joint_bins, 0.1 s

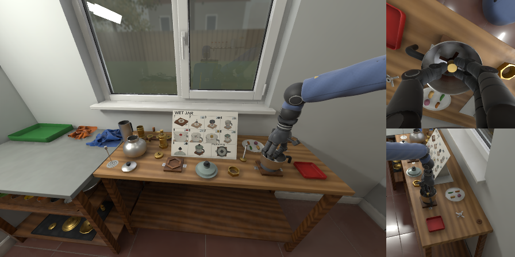R joints -22 128 7 117 -56 22 36, 601 -547 91, -1 0 -100, -13 99 0, 12, tips 0 -18 175, 15 16 177, -15 18 177. Torso joints 524. Base. Camera 143 -23 576, 86 -15 -49, -17 -98 0

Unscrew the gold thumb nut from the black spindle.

128 131 125 128 132 129 93 0 128 128 128 128 128 128 128 127 127 128 128 128 128
